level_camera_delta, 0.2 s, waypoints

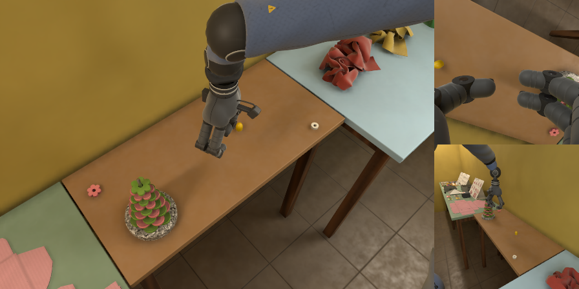R 10 704 512, -2 100 -3, -48 -3 -88, 27, tips 0 -25 158, 15 24 159, -15 25 160. Base. Camera 893, 0 82 58, 100 0 0

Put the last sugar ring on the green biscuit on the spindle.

R541519525501504499501t500499501i500501501m500500500 B500500500
